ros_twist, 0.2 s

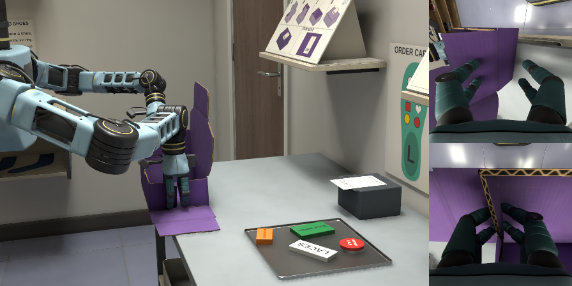R 469 -111 817, 0 0 -100, 2 100 0, 0, tips 18 -7 130, 19 7 130, -19 8 130, -19 -6 130. L 474 146 910, -2 -67 -74, 2 74 -67, 70, tips 19 44 132, 19 -42 131, -19 -43 131, -19 42 131. Base. Camera 240 -1521 1326, 22 94 -24, 97 -24 -3

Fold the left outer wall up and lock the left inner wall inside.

right_twist: {linear: {x: 0.000, y: 0.000, z: 0.000}, angular: {x: 0.00, y: 0.00, z: 0.00}}
right_gripper: {position: 0.000}
right_thumb: {thumb_x: 0.000, thumb_y: 0.000, thumb_z: 0.000}
right_index: {index_x: 0.000, index_y: 0.000, index_z: 0.000}
right_middle: {middle_x: 0.000, middle_y: 0.000, middle_z: 0.000}
right_ring: {ring_x: 0.000, ring_y: 0.000, ring_z: 0.000}
left_twist: {linear: {x: 0.014, y: -0.122, z: -0.067}, angular: {x: -0.01, y: 0.00, z: 0.03}}
left_gripper: {position: 0.066}
left_thumb: {thumb_x: 0.000, thumb_y: -0.019, thumb_z: 0.000}
left_index: {index_x: 0.000, index_y: 0.055, index_z: 0.008}
left_middle: {middle_x: 0.000, middle_y: 0.059, middle_z: 0.007}
left_ring: {ring_x: 0.000, ring_y: -0.035, ring_z: 0.001}
cmd_vel: {linear: {x: 0.000, y: 0.000}, angular: {z: 0.00}}
